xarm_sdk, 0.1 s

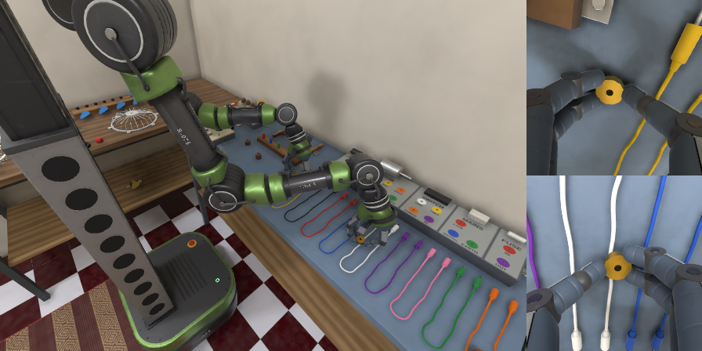R 451 -576 817, -1 5 -100, -17 98 5, 14, tips 0 -15 144, 12 16 146, -12 16 146. L 515 -244 817, -1 5 -100, 17 -98 -5, 15, tips 0 14 144, 12 -17 146, -12 -18 146. Base. Camera -30 -709 1413, 48 58 -65, 77 -64 0
right.set_servo_cartesian([451.3, -576.2, 817.1, 176.9, 0.1, -170.2])
right.set_gripper_position(92)
right.move_thumb(0.0, -14.8, 144.0)
right.move_index(11.5, 15.9, 146.3)
right.move_middle(-11.5, 16.0, 146.3)
left.set_servo_cartesian([515.2, -244.1, 816.8, -177.1, 0.0, 10.0])
left.set_gripper_position(100)
left.move_thumb(0.0, 14.5, 143.8)
left.move_index(11.5, -17.0, 146.0)
left.move_middle(-11.5, -17.8, 146.1)
base.move(0.0, 0.0, 0.0)

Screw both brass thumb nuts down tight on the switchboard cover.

right.set_servo_cartesian([451.5, -573.1, 827.9, 176.8, 0.0, -169.7])
right.set_gripper_position(0)
right.move_thumb(0.0, 2.9, 135.9)
right.move_index(11.5, -1.1, 139.3)
right.move_middle(-11.5, -1.0, 139.3)
left.set_servo_cartesian([514.5, -240.9, 827.7, -176.9, -0.4, 10.5])
left.set_gripper_position(1)
left.move_thumb(0.0, -3.8, 136.0)
left.move_index(11.5, -1.0, 140.0)
left.move_middle(-11.5, -0.9, 140.1)
